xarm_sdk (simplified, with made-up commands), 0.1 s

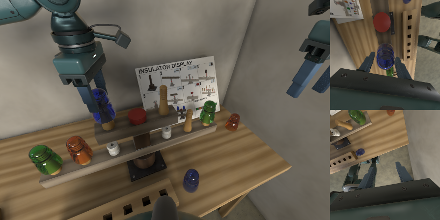R 372 -298 376, 1 0 -100, 24 -97 0, 59. L 404 165 326, 1 0 -100, -100 0 -1, 56. Base. Head 0 40. Camera 114 0 534, 76 0 -64, 0 -100 0
right.set_servo_cartesian([371.6, -297.7, 376.2, 180.0, -0.5, 14.1])
right.set_gripper_position(456)
left.set_servo_cartesian([403.8, 165.3, 325.6, -179.2, 0.1, -89.8])
left.set_gripper_position(432)
base.move(0.0, 0.0, 0.0)
head.move(0.0, 40.1)

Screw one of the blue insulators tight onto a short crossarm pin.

right.set_servo_cartesian([371.5, -297.6, 376.4, 180.0, -0.5, 14.1])
left.set_servo_cartesian([403.8, 165.3, 325.6, -179.3, -0.3, -61.8])
head.move(0.2, 40.2)
